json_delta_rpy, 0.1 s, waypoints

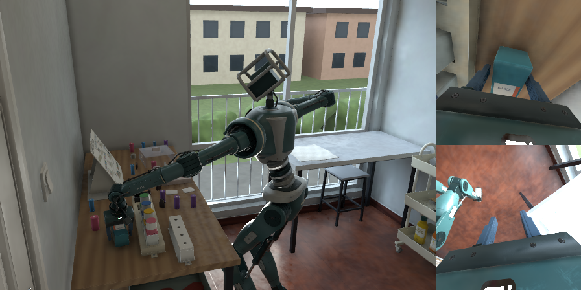R 172 -517 174, 0 0 -100, 35 -94 0, 50. L 383 661 28, 15 -11 -98, 57 82 0, 74. Base. Camera -616 1558 853, 48 -81 -32, -86 -51 1

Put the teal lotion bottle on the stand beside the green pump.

{"right": {"position": {"x": 0.5, "y": 0.2, "z": -0.1}}, "left": {"position": {"x": -0.1, "y": -0.2, "z": 0.8}}, "base": {"forward": 0.0, "left": -0.1, "turn_left": 0.0}}
